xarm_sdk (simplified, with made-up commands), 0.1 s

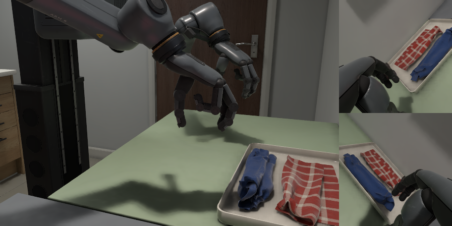R 479 -267 159, 0 -1 -100, 97 25 0, 59, tips 17 9 124, 27 84 125, 6 85 124, -13 40 67. L 484 31 163, 0 -1 -100, -96 28 0, 59, tips 17 -9 123, 27 -84 125, 6 -85 125, -13 -41 67. Base. Camera 636 -839 333, -35 90 -26, 93 36 0
right.set_servo_cartesian([478.9, -267.5, 159.0, -179.8, 0.4, 104.5])
right.set_gripper_position(525)
right.move_thumb(17.0, 8.8, 123.5)
right.move_index(27.0, 84.3, 124.9)
right.move_middle(5.6, 85.0, 124.4)
right.move_ring(-13.1, 40.1, 66.6)
left.set_servo_cartesian([483.6, 30.9, 163.1, -179.8, -0.7, -106.1])
left.set_gripper_position(526)
left.move_thumb(16.7, -8.7, 123.3)
left.move_index(27.0, -84.5, 124.6)
left.move_middle(5.6, -84.8, 124.6)
left.move_ring(-13.1, -40.6, 67.0)
base.move(0.0, 0.0, 0.0)

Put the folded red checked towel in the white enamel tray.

finish()
